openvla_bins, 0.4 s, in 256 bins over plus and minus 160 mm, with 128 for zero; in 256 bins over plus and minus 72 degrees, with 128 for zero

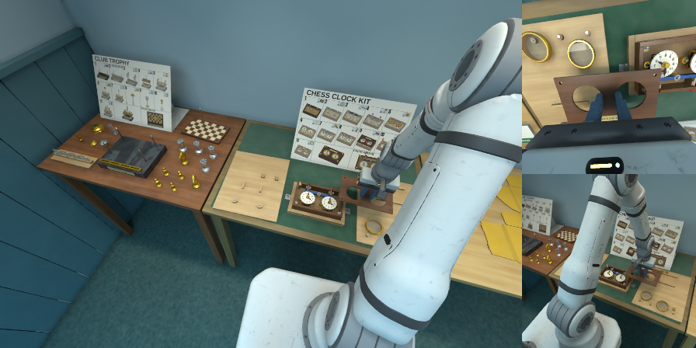R 374 73 793, 2 56 83, -95 -24 19, 22. Base. Camera 764, 0 -61 -79

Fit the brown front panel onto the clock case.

52 126 130 124 126 126 32 128 128 128
